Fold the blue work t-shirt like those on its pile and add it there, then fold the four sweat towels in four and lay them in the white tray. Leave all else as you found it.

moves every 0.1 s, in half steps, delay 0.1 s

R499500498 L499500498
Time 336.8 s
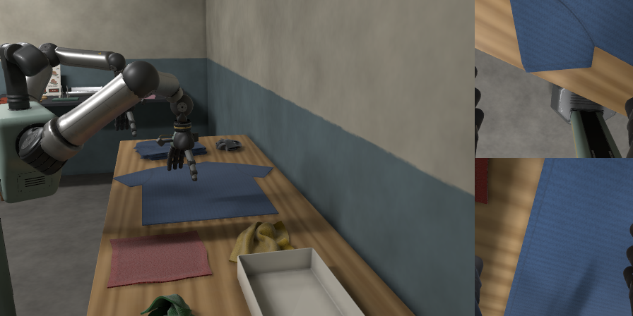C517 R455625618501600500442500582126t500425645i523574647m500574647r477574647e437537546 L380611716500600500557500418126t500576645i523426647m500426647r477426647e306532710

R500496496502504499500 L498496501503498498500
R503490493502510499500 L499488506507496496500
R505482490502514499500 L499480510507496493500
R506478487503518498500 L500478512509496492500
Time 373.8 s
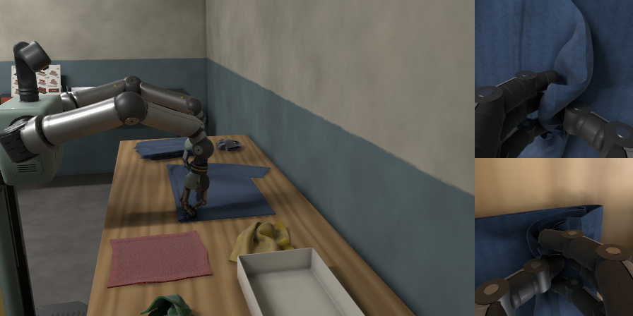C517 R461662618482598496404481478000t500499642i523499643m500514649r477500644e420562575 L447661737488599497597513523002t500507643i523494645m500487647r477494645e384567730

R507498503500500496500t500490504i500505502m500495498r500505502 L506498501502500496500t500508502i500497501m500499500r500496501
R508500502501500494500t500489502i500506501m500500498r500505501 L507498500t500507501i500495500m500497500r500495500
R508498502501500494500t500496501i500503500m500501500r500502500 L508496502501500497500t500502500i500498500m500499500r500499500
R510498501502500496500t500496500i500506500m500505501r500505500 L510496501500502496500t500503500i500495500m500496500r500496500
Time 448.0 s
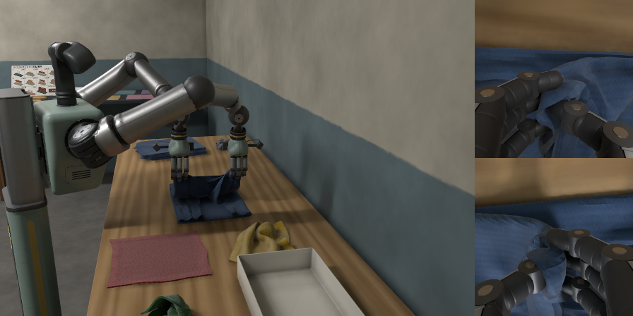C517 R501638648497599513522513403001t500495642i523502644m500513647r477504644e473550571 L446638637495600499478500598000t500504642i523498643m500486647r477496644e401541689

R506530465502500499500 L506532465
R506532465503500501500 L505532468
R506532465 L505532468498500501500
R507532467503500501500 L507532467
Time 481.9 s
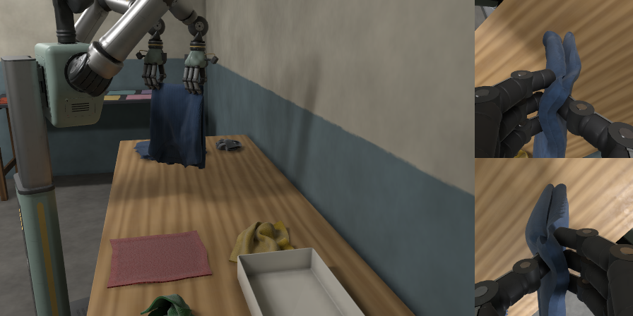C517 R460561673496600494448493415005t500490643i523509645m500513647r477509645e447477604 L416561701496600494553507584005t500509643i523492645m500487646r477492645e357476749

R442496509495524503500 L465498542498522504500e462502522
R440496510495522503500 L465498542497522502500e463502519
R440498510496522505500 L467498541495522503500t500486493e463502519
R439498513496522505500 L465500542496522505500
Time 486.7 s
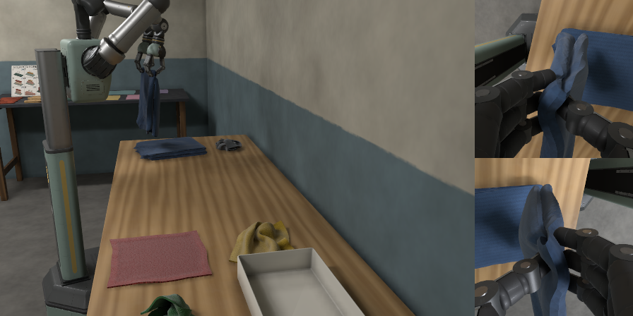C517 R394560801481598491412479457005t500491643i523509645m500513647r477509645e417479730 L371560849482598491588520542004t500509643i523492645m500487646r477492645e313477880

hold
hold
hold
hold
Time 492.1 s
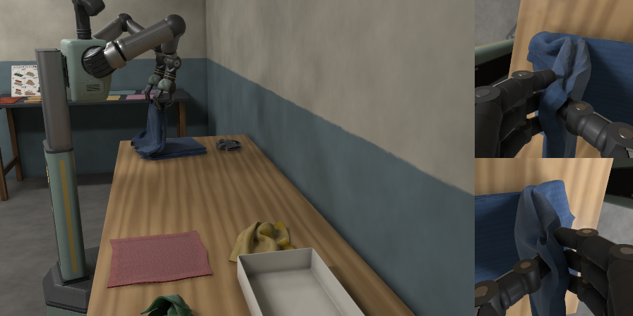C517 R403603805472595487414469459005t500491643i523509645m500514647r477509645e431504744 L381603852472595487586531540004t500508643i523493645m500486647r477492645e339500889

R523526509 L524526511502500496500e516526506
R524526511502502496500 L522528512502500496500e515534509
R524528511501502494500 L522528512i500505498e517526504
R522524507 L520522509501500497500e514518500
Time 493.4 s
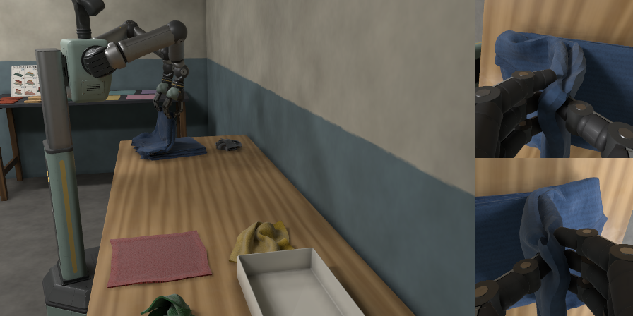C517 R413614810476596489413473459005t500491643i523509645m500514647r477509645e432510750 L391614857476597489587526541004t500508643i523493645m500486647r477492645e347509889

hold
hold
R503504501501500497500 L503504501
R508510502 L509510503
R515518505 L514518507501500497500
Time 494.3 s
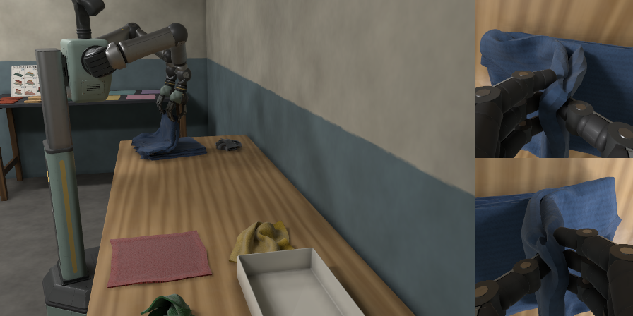C517 R418619812478597490412476459005t500491643i523509645m500514647r477509645e432513752 L396619859478597490588524541004t500508643i523493645m500486647r477492645e350512888

R533536514 L531536515e522530493
R532536513502500496500 L531534515502500496500
R532536513 L531534515e520534494
R532536513501500494500 L531536515502500496500e520538494
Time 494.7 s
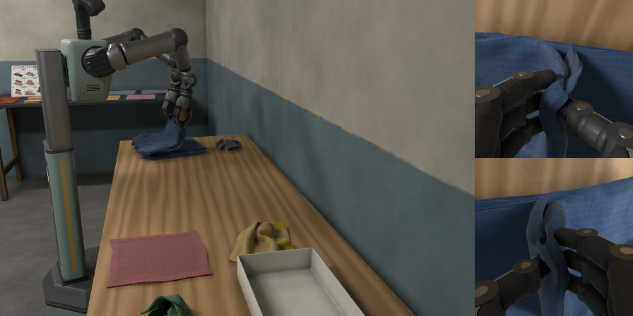C517 R426627815480597491412478458005t500491643i523509645m500514647r477509645e431519757 L403627863480598491588522541004t500508643i523493645m500486647r477492645e355519887

R531536515 L531536515502500496500e521536491
R530536514502502496500 L531534515502500496500e520530490
R532536513502502496500e500542514 L531534515502500496500e524526482
R534534512502500496500e498546516 L531534515502500496500
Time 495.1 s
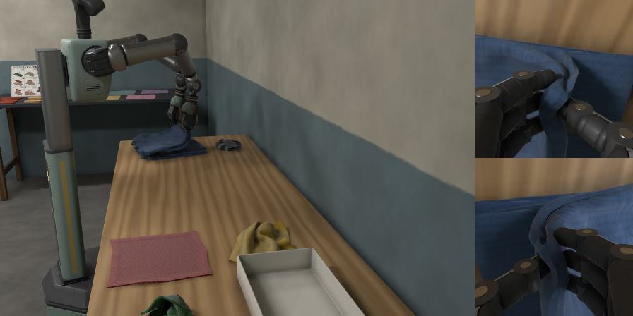C517 R433635819482598491411480458005t500491643i523509645m500514647r477509645e430525762 L411635866482598491589520542004t500508643i523493645m500486647r477492645e360527885

R532534513502500496500e495544518 L533534514502500496500e521536484
R533536514502500496500e493544519 L531536515502500496500e520546487
R530536514502500496500e490542521 L530536516
R533534514e485546524 L533534517502500496500
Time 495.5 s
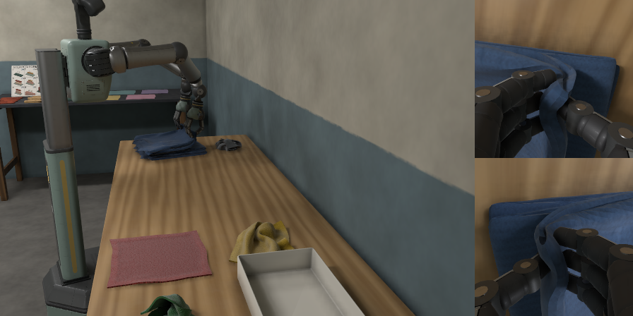C517 R441643822484598493411483458005t500491643i523509645m500513647r477509645e429534765 L418643870484598492589518542004t500508643i523493645m500486647r477492645e364535881

R532534513502500496500e485548524 L532532513
R526532511501500494500e483550521 L526530511502500496500
R523526509e482542524 L522524512502500496500e511536481
R516520506e482530516 L515520509502500496500e507532486
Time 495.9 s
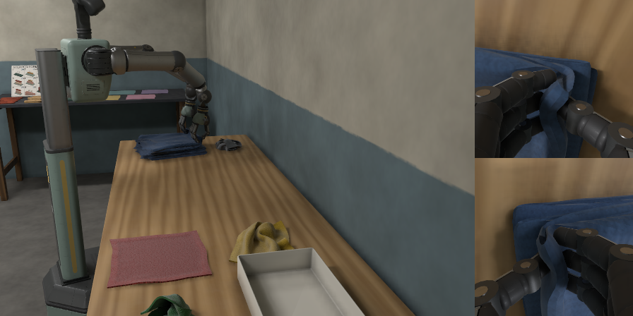C517 R448650826487599494411485457005t500491643i523509645m500513647r477509645e426544770 L425650873486599493589516542004t500509643i523493645m500486647r477492645e370541875

R512512504e488518510 L510512505
R504508500501500497500e493510504 L504506502
R502502499r500493497
R502502499502502499500
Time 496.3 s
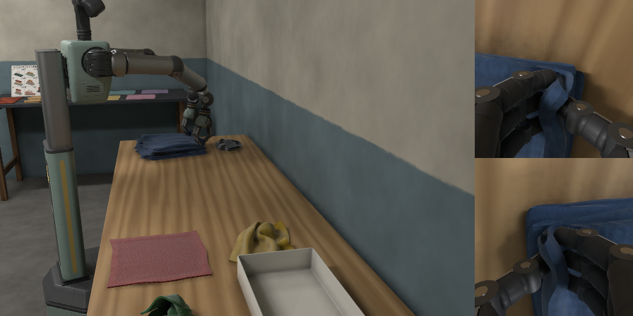C517 R450653827488599494411486457005t500491643i523509645m500513647r477509645e423549773 L428653874487599494590514542004t500509643i523493645m500486646r477492645e371546873

hold
hold
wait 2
R502500499t500512495i500495498m500491497r500495498 L500500500t500488494i500504498m500510497r500505498
R504498500t500504499i500499500m500495499r500499500 L503498501t500495498i500499500m500506498r500501499
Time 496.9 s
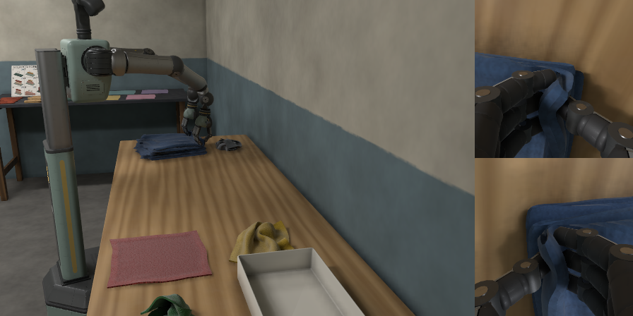C517 R450653827488599494410486458005t500490643i523509645m500513647r477509645e423549773 L428653874487599494590514542004t500509643i523493645m500486646r477492645e371546873

R506498501t500493501i500507501m500502500r500506501 L504496502t500507501i500492501m500498500r500493501
R506498501t500494502i500505501m500501500r500504501 L505496504t500506502i500495502m500501500r500496501
R506498501t500491501i500508501m500504499r500507500 L507498503t500509501i500492501m500497500r500493501
R504496502t500495501i500504501m500501500r500504501 L504498500t500506501i500495501m500499500r500496501
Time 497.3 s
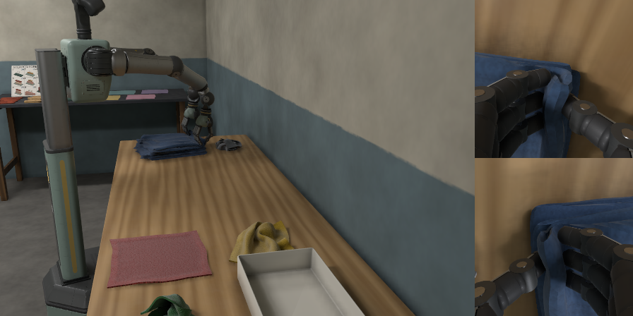C517 R451653827488599494410487458012t500486644i523514646m500515647r477514646e423549774 L429652875488599494589514542010t500513644i523487646m500485647r477487646e372546872

R503496501t500493500i500505500m500504499r500506500 L504496500t500509500i500494500m500495499r500493500
R504496500t500498500i500501500m500502500r500502500 L504494502t500502500i500499500m500498500r500498500
R504494500t500496500i500504500m500504500r500504500 L503494501t500503500i500497500m500496500r500497500
R503490501t500499500i500502500m500502500r500501500 L503492501t500501500m500498500
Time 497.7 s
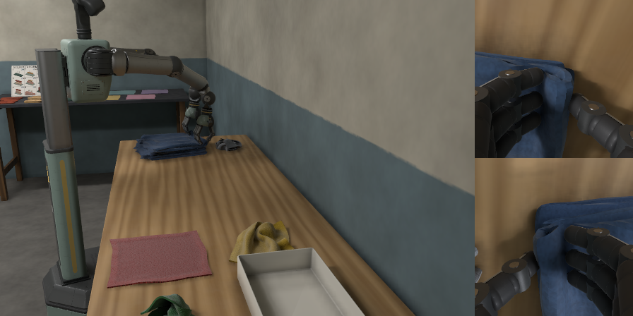C517 R453652828488599494410487458022t500479645i523518647m500519646r477519647e422549775 L430652875488599494590514542022t500521645i523482647m500482646r477481647e373546871

R500486500t500496500i500505500m500505500r500504500 L502486499t500504500i500495500m500495500r500495500
R500480500t500499500i500501500m500501500r500501500 L500480500t500501500i500498500m500499500r500498500
R496468498t500496500i500504500m500504500r500504500 L496468498501500497500t500504500i500496500m500496500r500496500
R494454494501500497500t500499500i500501500m500501500r500501500 L492454495502500496500t500501500i500499500m500499500r500499500
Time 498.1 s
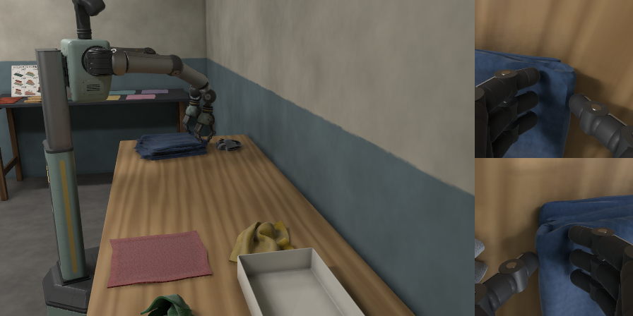C517 R454649828488599495410487458028t500477645i523522647m500522647r477522647e422547775 L431649876488599494590514542027t500523645i523478647m500478647r477478647e373544871

R487436487502502496500t500495500i500504500m500504500r500504500 L483436496503500493500t500505500i500496500m500496500r500496500
R477426479504500495500t500499500i500501500m500501500r500501500 L470426494t500501500i500499500m500499500r500499500
R466420470503500493500t500496500i500504500m500504500r500504500 L456422491502500496500t500504500i500496500m500496500r500496500
R454418466502500496500t500499500i500501500m500501500r500501500 L445422485502500496500t500501500i500499500m500499500r500499500
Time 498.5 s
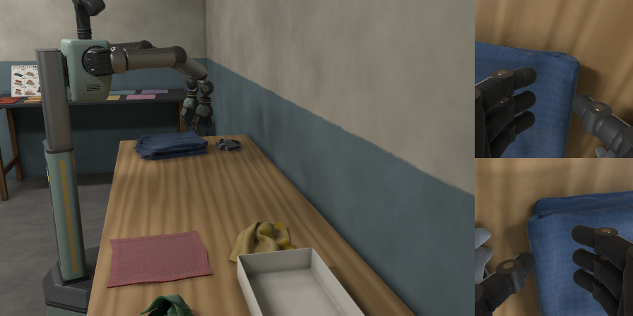C517 R451636826491600496410490458034t500474645i523525647m500525647r477525647e429536766 L428636875491600496590510542033t500526645i523476647m500476647r477475647e366534880

R447424463501500497500t500496500i500504500m500504500r500504500 L436426482501500497500t500504500i500496500m500496500r500496500
R442430462502500496500t500499500i500501500m500501500r500501500 L432430480500500496500t500501500i500499500m500499500r500499500
R441438460502500496500t500496500i500504500m500504500r500504500e510450446 L431438478501500494500t500504500i500496500m500496500r500496500e436452534
R441442460501500497500t500499500i500501500m500501500r500501500e499438455 L431444478t500501500i500499500m500499500r500499500e440446525
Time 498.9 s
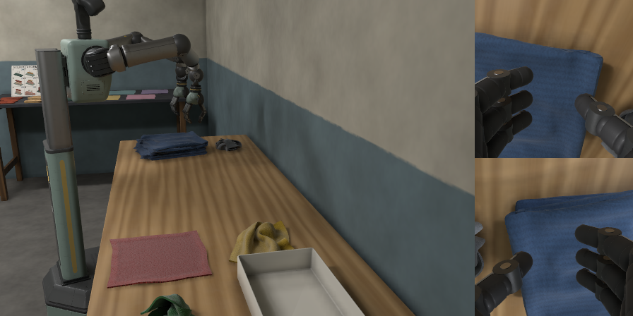C517 R441620819495600498409495458039t500471645i523528647m500528647r477528647e435523751 L415620872495600497590505542038t500529645i523473647m500473647r477473647e351523891

R443452463501500497500t500496500i500504500m500504500r500504500e495446467 L436454475501500497500t500504500i500496500m500496500r500496500e448460519
R447464473502500496500t500499500i500501500m500501500r500501500 L446464475501500497500t500501500i500499500m500499500r500499500
R459478481502498496500t500496500i500504500m500504500r500504500 L461478480501500497500t500504500i500496500m500496500r500496500
R475488487501500497500t500493500i500506500m500506500r500506500 L474488486502500496500t500507500i500494500m500494500r500494500
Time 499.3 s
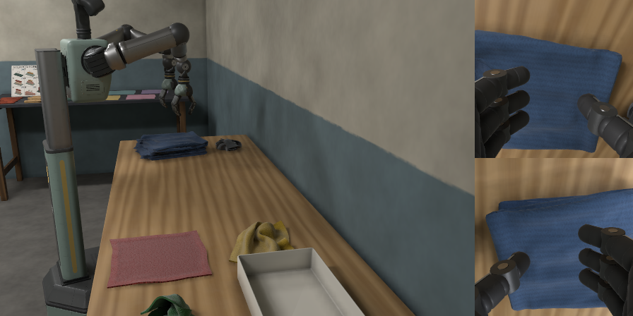C517 R428609811499600500409499458044t500469645i523530647m500531647r477531647e435512742 L401609868499600499591501542043t500531645i523470647m500470647r477470647e338514896

R487494492t500490500i500510500m500509500r500509500 L487494492t500510500i500491500m500490500r500491500
R495498496500500500500t500488500i500511500m500511500r500511500 Lt500512500i500489500m500489500r500489500
Rt500487500i500512500m500512500r500512500 L499500498t500512500i500488500m500488500r500488500
Rm500509500 Lt500510500i500490500m500491500r500490500
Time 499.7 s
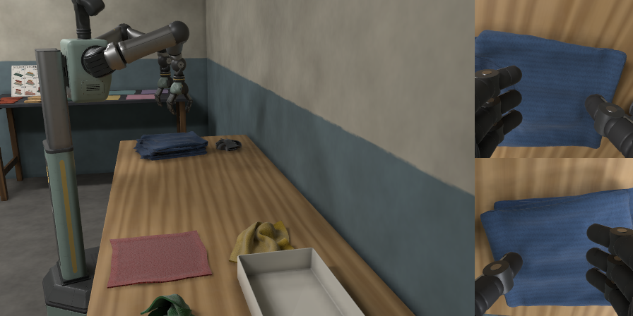C517 R425607809500600500409500458061t500460645i523539647m500539647r477539647e435511740 L398607866501600500590499543060t500540645i523462647m500461647r477462647e335513897

hold
hold
hold
Ri500501500
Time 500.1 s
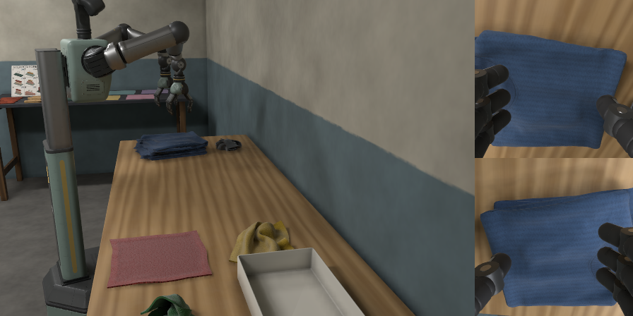C517 R425607809500600500409500458079t500451645i523547647m500547647r477547647e435511740 L398607866501600500591499543078t500549645i523452647m500453647r477452647e335513897

L500500496
hold
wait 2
R497504499 L497504499
R497516499e498514501 L497514499e500514500
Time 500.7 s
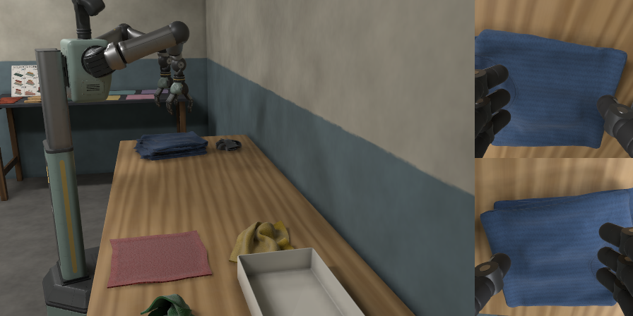C517 R425607809500600500409500458079t500451645i523548647m500547647r477547647e435511740 L398607866501600500591499542079t500549645i523452647m500453647r477452647e336513897

R499530498e498530501 L499530498e501530497
R499542498e500544500 L499544498e502542499
R500552500e501548502 L500552500e503548501
R499550498e501548502 L499550498e503548501
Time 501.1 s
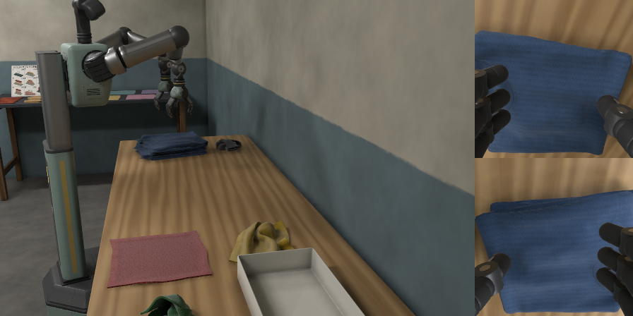C517 R425613809500600500409500458079t500451645i523548647m500547647r477547647e435517741 L398614866501600500591499542079t500549645i523452647m500453647r477452647e336519897

R499546498e500546500 L499544498e502544499
R499544498e500544500 L499542498e500544500
R498544497e500546500 L499544498e500546500
R499542498e500544500 L499542498e500544500
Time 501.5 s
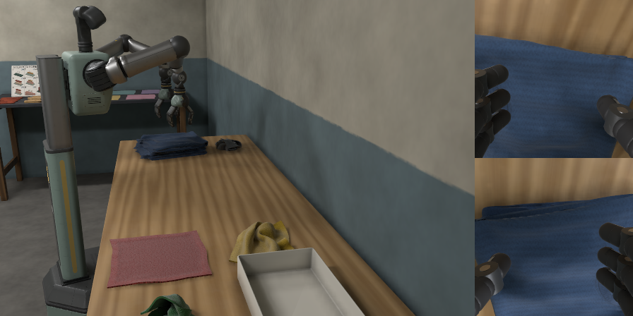C517 R425624810500600500409500458079t500451645i523548647m500547647r477547647e435527741 L398624866501600500591500542079t500549645i523452647m500453647r477452647e336529897

R499538498e500540500 L499536498e500540500
R499524498e499528498 L497524499e497530499
hold
hold
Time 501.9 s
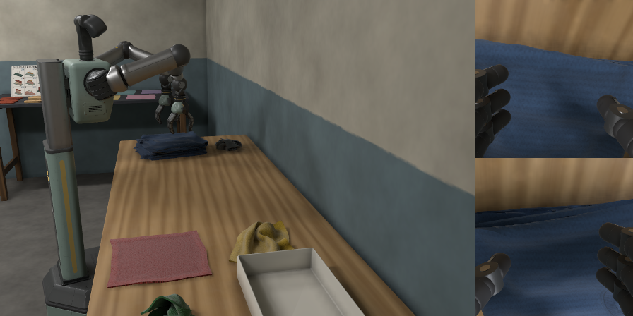C517 R425632809500600500409500458079t500451645i523548647m500547647r477547647e435535741 L398632866501600500591499542079t500549645i523452647m500453647r477452647e335538897

hold
hold
hold
R503500501501496497500t500502500i500498500m500498500r500498500 L504498500500506500500t500497500i500502500m500502500r500501500
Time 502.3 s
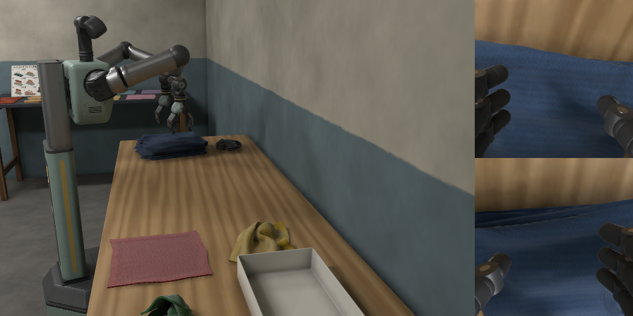C517 R425632809500600500409500458079t500451645i523548647m500547647r477547647e435535741 L398632866501600500591499542079t500549645i523452647m500453647r477452647e335538897

R507498500501490497500t500505500i500495500m500495500r500496500 L511496502502510499500t500494500i500505500m500505500r500505500
R514496500500486496500i500491500r500496500 L519496504504516495500t500495500i500508500r500508500
R521496503500482493500i500495500m500495500r500496500 L525496505504522495500i500504500m500505500r500504500
R527494504499476491500i500495500m500495500r500495500 L530496506506528494500i500504500m500505500r500504500
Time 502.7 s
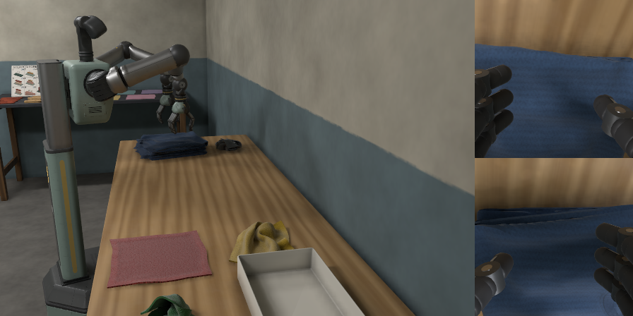C517 R427632810502600500412502453072t500454645i523543647m500544647r477544647e434535741 L401632867502600501593498536071t500545645i523456647m500456647r477456647e337537896

R532494505499472491500t500502500m500495500r500495500 L536494508507532493500i500504500m500505500r500504500
R534496504499470491500t500504500r500496500 L540494507507534493500t500497500
R535498506501470490500 L543496508507534493500t500496500
R533496507501472490500t500501500i500499500 L541498509507534493500t500500499
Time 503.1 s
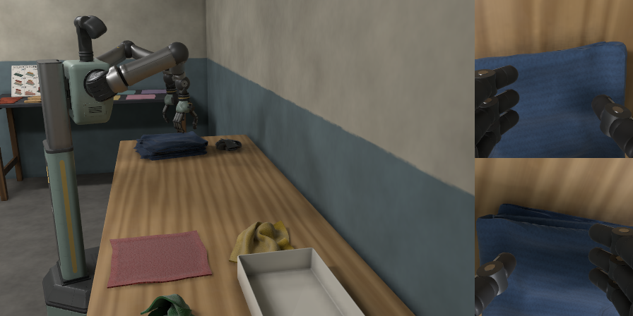C517 R434630811508600500424507436065t500456645i523539647m500539647r477539647e433532742 L409630869507600505599492513065t500544645i523461647m500461647r477460647e340536894

R533498507500472488500t500507499i500495499m500496499r500495499 L541498509507534493500t500495499i500503499m500503499r500503499
R534498509500470488500t500502500i500499500m500499500r500499500 L540498507507534493500t500499500i500501500m500500499r500501500
R534500509501470490500t500506499i500498500m500498500r500497500 L540498507507534493500t500497500i500501500m500501500r500501500
R536500508501472490500t500499500i500502500m500502500r500502500 L542498506507536493500t500499500i500499500m500499500r500499500e516496487
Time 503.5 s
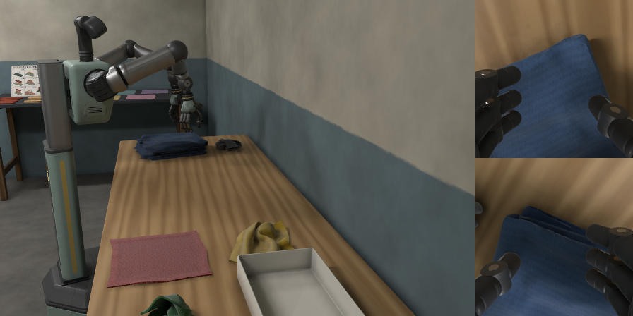C517 R442630813516599503441512420058t500461645i523536646m500536646r477536646e432531743 L419630871513599507598488486059t500540645i523463647m500463646r477463647e344535892

R534500509501472490500t500499500 L542500506506534491500e513492487
R534500509498472489500 L542500506506534491500e514498489
R534500512497472488500 L542498506507534493500
R534502512497472488500 L543500508512532492500
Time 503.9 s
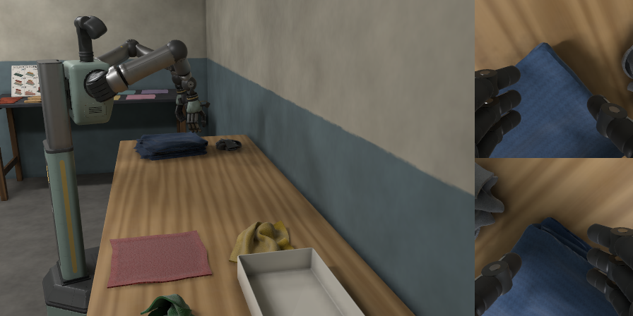C517 R450630816522597506460515409059t500461645i523538647m500538646r477538647e432530744 L428630872521598507590484460059t500540645i523462647m500463646r477462647e347534889

R534504512494472487500e491494520 L545502504515532493500
R535506513493474485500e489496524 L544506502515532493500
R535508513493474485500e491500523 L544508502516530492500
R535510513494474487500 L544510502516530492500
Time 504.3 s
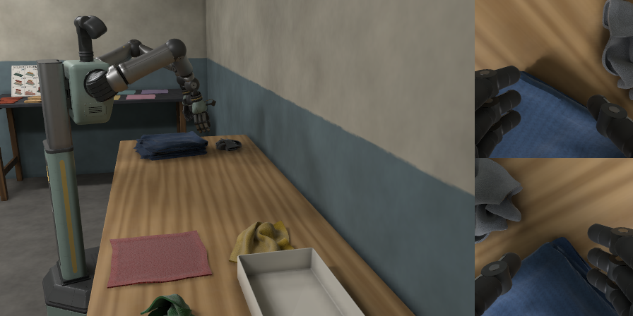C517 R459630819530595507482513403060t500461645i523538646m500538646r477538647e430529747 L439630873527596510577485438059t500540645i523462647m500462646r477462647e352534885

R535510513496474486500 L546508501516532492500
R535514513495474484500e503518512 L544512502516532492500
R536514515493474485500e508528509 L546512501516530492500e521520491
R536514515493472485500e508526509 L546516501516530492500e520530494
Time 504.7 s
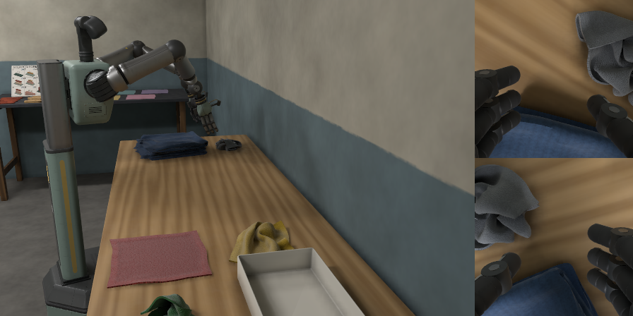C517 R467633822538592510503509400060t500461645i523538646m500538646r477538647e429531751 L449633874536592514559490420059t500540645i523462647m500462646r477462647e357536882

R536516515496474486500e507524507 L546516501515530493500e519526492
R530514514495478489500e509528503 L540514500512528492500
R524512511495480489500e512532500 L534510497510522493500e513522494
R519508507496486491500e509526496 L523510499508516495500e509524499
